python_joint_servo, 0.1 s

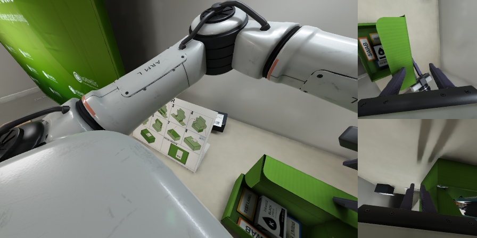R joints 72 32 -89 44 140 -83 75, 539 -147 891, -22 78 -59, -96 -26 0, 20. L joints 111 -4 -93 93 -102 85 18, 469 -113 1085, 55 -5 -84, 83 19 53, 76. Torso joints 388. Base. Head 48 42. Camera 126 63 1364, 50 55 -67, 74 -67 0
right.servo_j([1.263, 0.566, -1.551, 0.773, 2.441, -1.445, 1.310])
right.gripper.move(0.020)
left.servo_j([1.942, -0.069, -1.627, 1.624, -1.787, 1.491, 0.323])
left.gripper.move(0.076)
torso.move(0.388)
base.move(0.000, 0.000, 0.000)
head.move(0.839, 0.733)

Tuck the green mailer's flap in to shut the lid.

right.servo_j([1.213, 0.595, -1.547, 0.870, 2.425, -1.361, 1.322])
right.gripper.move(0.000)
left.servo_j([1.934, -0.068, -1.635, 1.637, -1.797, 1.482, 0.329])
